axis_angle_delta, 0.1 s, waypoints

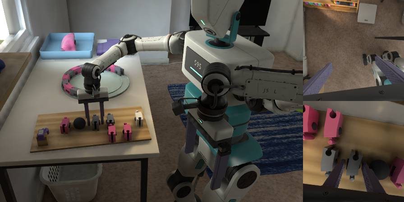R 489 -267 32, -1 1 -100, 99 -15 -1, 50. L 319 353 276, 0 0 -100, 0 -100 0, 128. Base. Camera 663 817 821, -33 -78 -53, -93 36 3

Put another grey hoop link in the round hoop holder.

right position: 0.0 0.0 0.1; rotation: 0.22 -0.91 -0.36 0.6; gripper: 1.0
left position: 0.0 -0.1 0.0
base: 0.0 0.0 0.0
